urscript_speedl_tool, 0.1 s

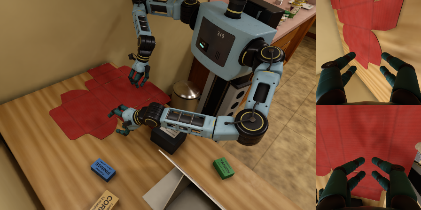R -28 687 848, -13 98 -13, 67 19 71, 14, tips 19 -15 131, 19 15 131, -19 15 131, -19 -15 131. L -91 678 575, -64 67 38, 49 74 -46, 56, tips 19 36 131, 19 -36 132, -19 -37 131, -19 36 131. Base. Camera 1541, 8 70 71, 99 -11 0

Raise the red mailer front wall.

speedl(in_tool([0.000, 0.000, 0.000, 0.00, 0.00, 0.00]), a=5) # right
rq_move(223) # right
set_thumb([0.000, 0.000, 0.000]) # right
set_index([0.000, 0.000, 0.000]) # right
set_middle([0.000, 0.000, 0.000]) # right
set_ring([0.000, 0.000, 0.000]) # right
speedl(in_tool([-0.016, -0.026, 0.012, 0.26, -0.21, -0.61]), a=5) # left
rq_move(126) # left
set_thumb([0.000, 0.000, 0.000]) # left
set_index([0.000, 0.000, 0.000]) # left
set_middle([0.000, 0.000, 0.000]) # left
set_ring([0.000, 0.000, 0.000]) # left
set_base([0.000, 0.000, 0.00])
